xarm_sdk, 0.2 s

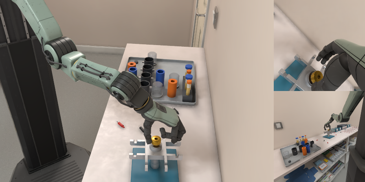R 740 248 148, 4 -3 -100, 47 88 -1, 66, tips 11 10 148, 31 95 150, 9 95 150, -13 49 79. Base. Camera 1317 -230 883, -68 44 -58, 54 84 0
arm.set_servo_cartesian([740.0, 248.2, 148.4, -179.7, 2.7, 152.1])
arm.set_gripper_position(486)
arm.move_thumb(11.4, 9.7, 147.7)
arm.move_index(30.6, 94.6, 150.2)
arm.move_middle(8.5, 94.8, 149.8)
arm.move_ring(-13.4, 48.7, 79.4)
base.move(0.0, 0.0, 0.0)

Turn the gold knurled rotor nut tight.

arm.set_servo_cartesian([738.7, 270.5, 147.3, -179.7, 2.2, 152.6])
arm.set_gripper_position(489)
arm.move_thumb(20.4, 9.7, 148.7)
arm.move_index(30.9, 94.3, 149.8)
arm.move_middle(8.5, 94.5, 149.8)
arm.move_ring(-13.4, 48.7, 79.5)
base.move(-0.3, 0.0, 0.1)
